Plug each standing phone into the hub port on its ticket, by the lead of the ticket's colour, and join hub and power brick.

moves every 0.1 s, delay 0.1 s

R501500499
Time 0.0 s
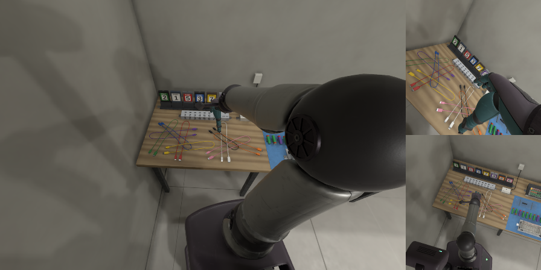C552 R513629372500600500481500598096t515488623i521606624m504606625r487607622l472604602e531528272

B503503497
B511509491
B522518482
B533526473
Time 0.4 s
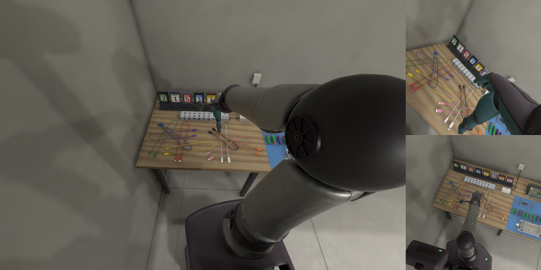C552 R513628371500600500482500598096t515488623i521606624m504606625r487607622l472604602e530528271

B541533466
R498500502 B546537461
B549539459
B549538459
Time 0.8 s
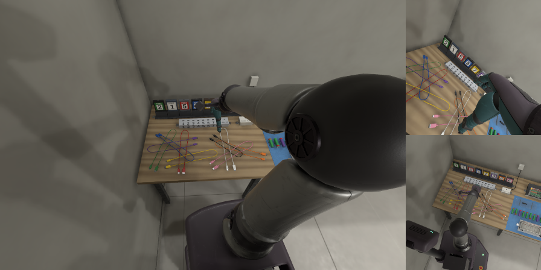C553 R511631375500600500481500598096t515488623i521606624m504606625r487607622l472604602e531530274

B546536462
B540531466
B531525473
B521517481
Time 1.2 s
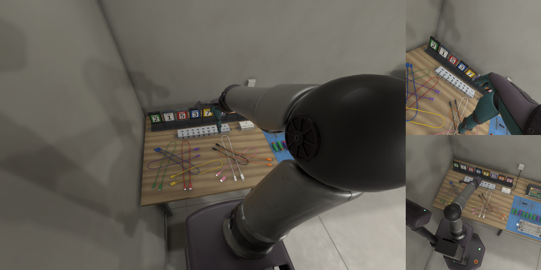C553 R515624372500600500482500598096t515488623i521606624m504606625r487607622l472604602e534523270

B510509491
hold
hold
hold
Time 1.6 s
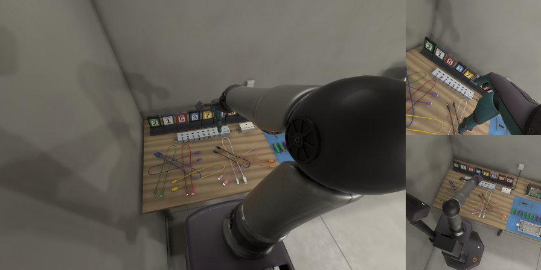C553 R516631369500600500481500598096t515488623i521606624m504606625r487607622l472604602e534530270

hold
hold
hold
hold
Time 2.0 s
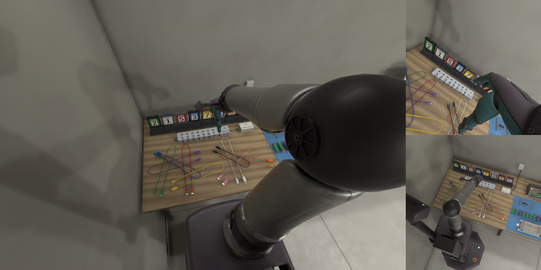C552 R513630369500600500481500598096t515488623i521606624m504606625r487607622l472604602e531529270

hold
R501502499
R501509499e500509500
R501518499e500518501
R501528499e500525502
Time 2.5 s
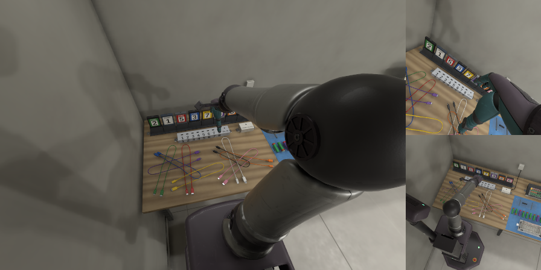C552 R513631369500600500481500598096t515488623i521606624m504606625r487607622l472604602e531530270

R500531500e501528503
R500532500e501529503
R501530500e500529501
R501529499e500529500
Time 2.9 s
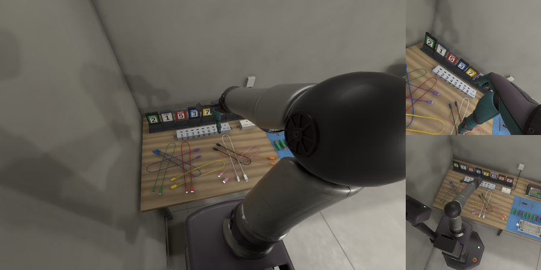C553 R513633370500600500480500598096t515488623i521606624m504606625r487607622l472604602e533531272

R501528499e500529500
R501526499e500529498
R501520499e499527495
hold
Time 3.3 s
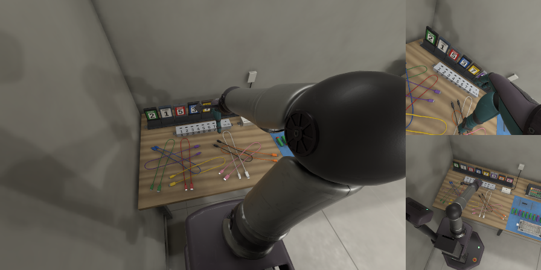C553 R512636367500600500480500598096t515488623i521606624m504606625r487607622l472604602e532534269

hold
hold
hold
hold
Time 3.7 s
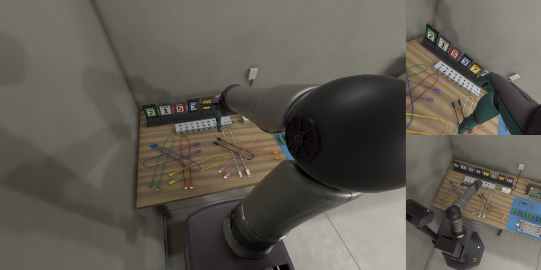C552 R513629371500600500481500598096t515488623i521606624m504606625r487607622l472604602e531528272

Rm500497500
Ri498500500m500480498r500487501l500497502
Ri496500500m501453483r500460494l502476507
Ri495500500m502445459r502440468l506444494
Rm502463455r503451451l507440465
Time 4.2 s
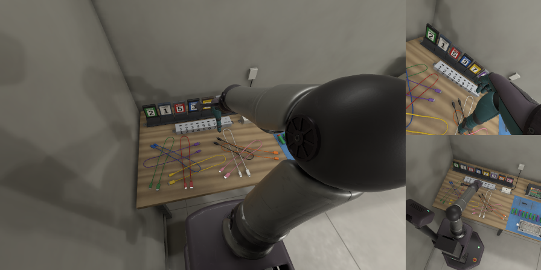C552 R513629371500600500481500598084t515488623i518605624m505568615r487576619l473587609e531528272

Ri498500500m501486469r503478455l504465454
Rl501493468
Rl500501487
Rt500502501i500498501r500500497l501501495
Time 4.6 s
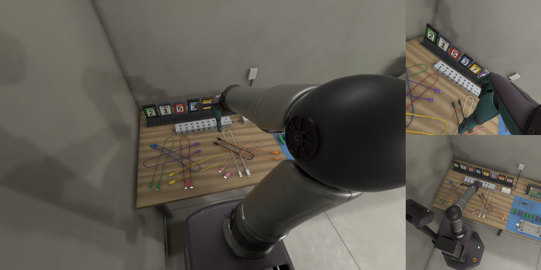C552 R513629371500600500481500598072t515488623i515605624m506543575r490540568l478539563e531528272

R499501500500498500500t500512501i500489501
R498503500500496500500i500488501
R495506501500492500500t500513501i500488498
R491510501500488500500i500488488
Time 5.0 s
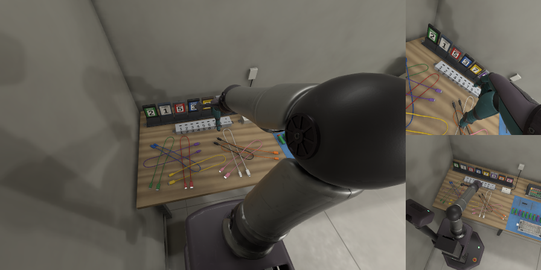C552 R513629372500600500479500598054t515499626i515593625m506543575r490540566l479539560e531528273

R486516501501483500500t500503497i501486483
R481521502501478499500t500506492i501490486
R477526502501476499500t500511485i501490494
R474528503500474499500t501510485i501490499
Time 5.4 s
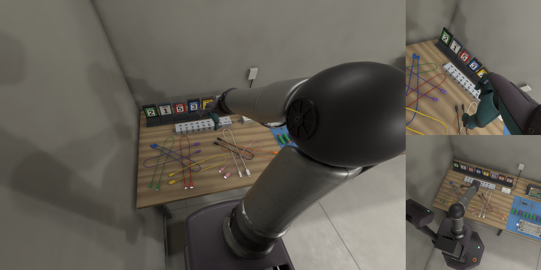C552 R508635372501600500461500592037t516508620i516576608m506543575r490540566l479539560e534529278

R472530503500474500500t501510490i501495500
R472531504501474500500t501509495i501495499
R471532504501474500500t501510498i500497500
R471532503501474500500t500502499i500496499m500500499l500500499
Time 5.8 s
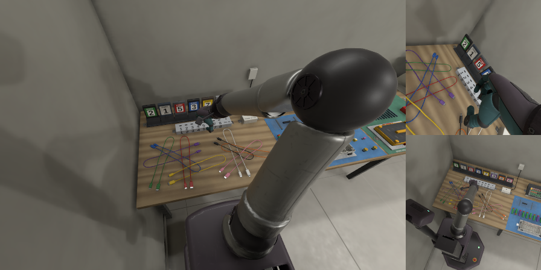C552 R500644373502600501437501578019t517522607i518568608m506543575r490540566l479539560e540532291

R472531503501473500500t500496500i500499500
R473529502501474500500t500502500
R476526502501474500500
R478524502501474500500
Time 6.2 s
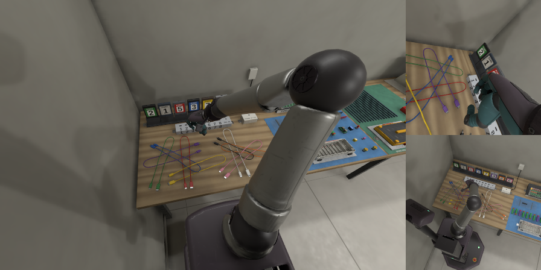C552 R491654375502600502418501557016t517524607i518566608m506543574r490540566l479539559e548539306

R482520501501475500500t500503499i500495499
R486516501501478501500t501511496i502488495m501500498r500500498l500500498
R490511500501482501500t501501500i500501500m500501501r499500500l500500501
R493507500500487500500t500498501r500500501l500500501
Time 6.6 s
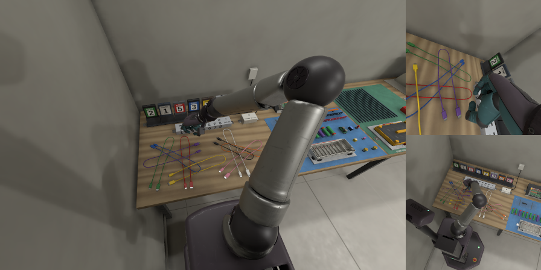C552 R485660375501600503406500533004t517532604i519559605m506543573r490540565l479539558e552547318

R497504500500491500500
hold
hold
hold
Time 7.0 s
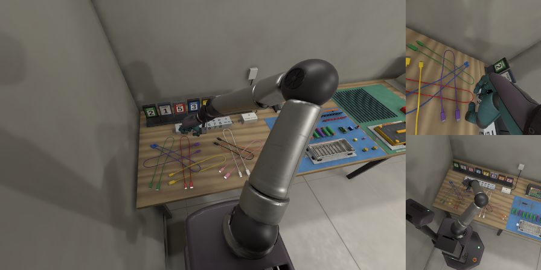C552 R484662375501600503403500524012t517528606i518566607m506544575r490540566l479539560e553550321

hold
hold
hold
R500499498
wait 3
R506499500
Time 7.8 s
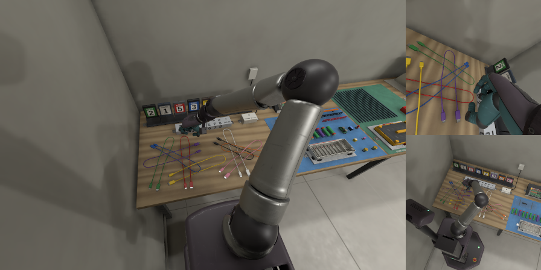C552 R483662375501600503403500524012t517528606i518566607m506544575r490540566l479539560e553550321

R513499501
R524499503
R534499506
R547500508
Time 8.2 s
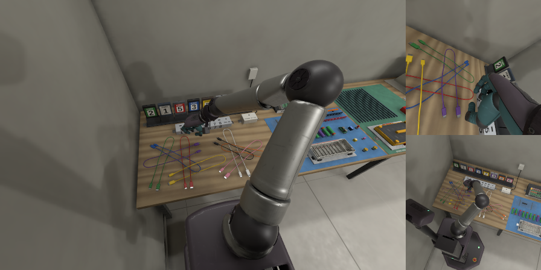C552 R489662376501600503403500524012t517528606i518566607m506544575r490540566l479539560e557551320

R557500511
R564500511e529504487
R567499512
R567499512
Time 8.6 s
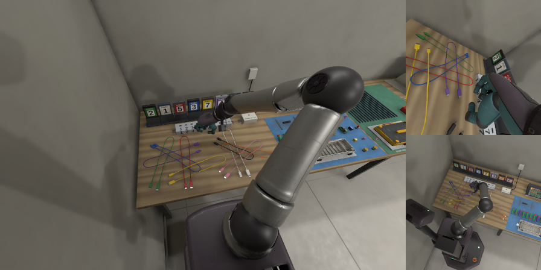C552 R507662380501600503403500524012t517528606i518566607m506544575r490540566l479539560e566552316

R567500512
R568500512
R568500512
R567499512
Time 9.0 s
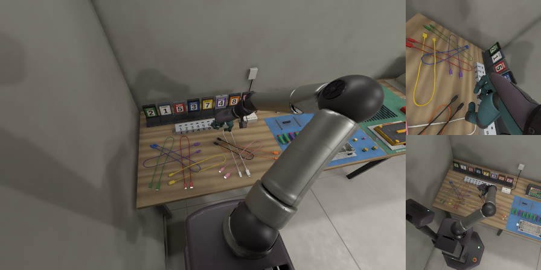C552 R526662383501600503403500524012t517528606i518566607m506544575r490540566l479539560e572554314

R564499511
R556499510
R547500508
R535500505
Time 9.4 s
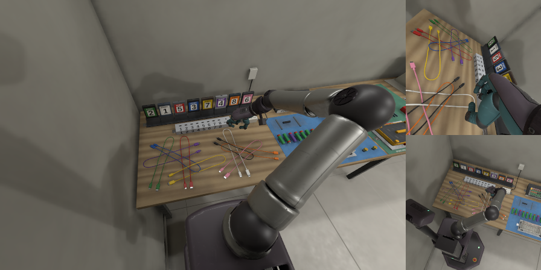C552 R545662387501600503403500524012t517528606i518566607m506544575r490540566l479539560e579558311

R523500503
R513499502501501500500
R506499500
hold
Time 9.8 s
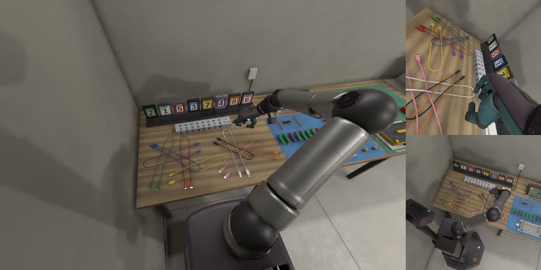C552 R553662388500600504403500524012t517528606i518566607m506544575r490540566l479539560e582561311

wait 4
R499499499
hold
hold
R499497496498498500500
R499495491496496500500
R499491483493493501500
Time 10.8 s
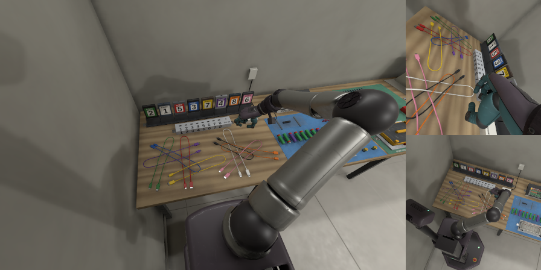C552 R553662388500600504403500524012t517528606i518566607m506544575r490540566l479539560e582560311

R499489474490490501500
R499489463487487501500
R499491454484484501500
R498499446482482501500
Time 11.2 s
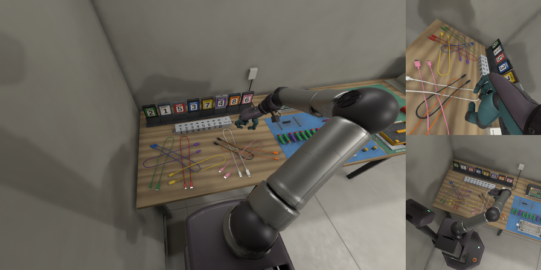C552 R552659381500600495401500515012t517528606i518566607m506544575r490540566l479539560e581559310

R498507442481482500500
R498519441481482500500
R499529443482482499500
R499538449483483498500
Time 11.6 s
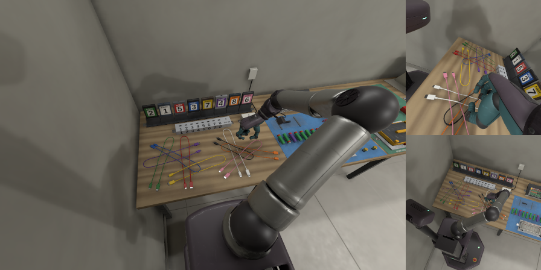C552 R552660364502597476400501496012t517528606i518566607m506544575r490540566l479539560e580558311

R500543456485484498500
R499543465487487498500
R500539473490490498500
R500531482493493498500
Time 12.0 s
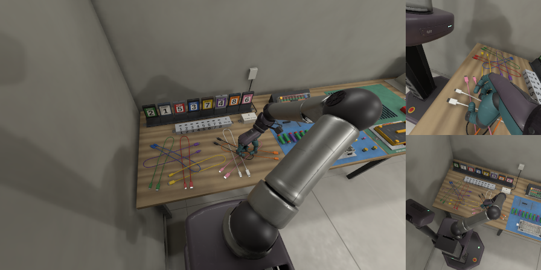C552 R552673349509591461402500478012t517528606i518566607m506544575r490540566l479539560e581565317

R500522488495495498500
hold
R500506496
hold
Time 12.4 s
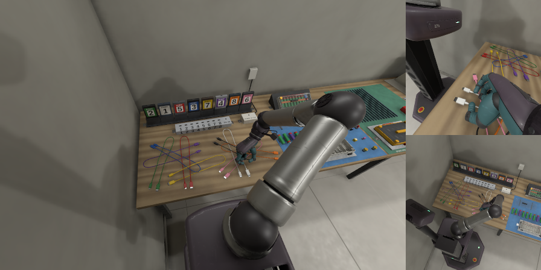C552 R552681344513588455404500472012t517528606i518566607m506544575r490540566l479539560e581570322

hold
hold
R501502494501500500500
R504505487502499501500
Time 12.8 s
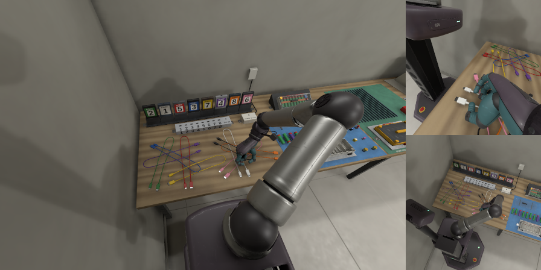C552 R552682344514588455404501472012t517528606i518566607m506544575r490540566l479539560e581571322

R507509478503499501500
R510513471504499501500
R511515468504499501500
R510516469503499501500
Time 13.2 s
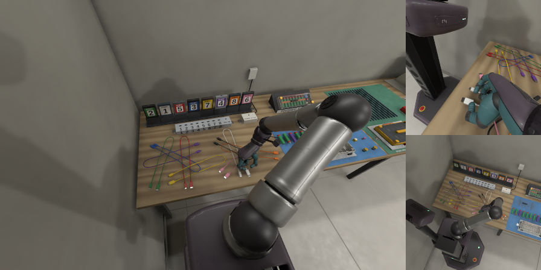C552 R555685337514589457404501471012t517528606i518566607m506544575r490540566l479539560e583570320

R507517477502499501500
R504516486
R501513494
R499509500
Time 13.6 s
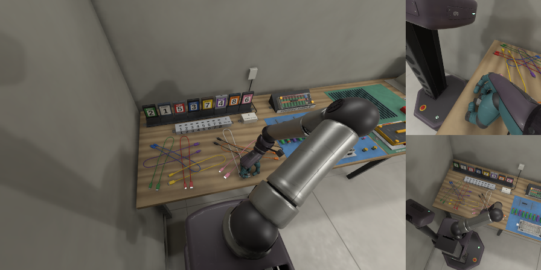C552 R557691331513590459405500470012t517528606i518566607m506544575r490540566l479539560e587571317

R497505506
R495502511501500500500
R494500515
R493499517
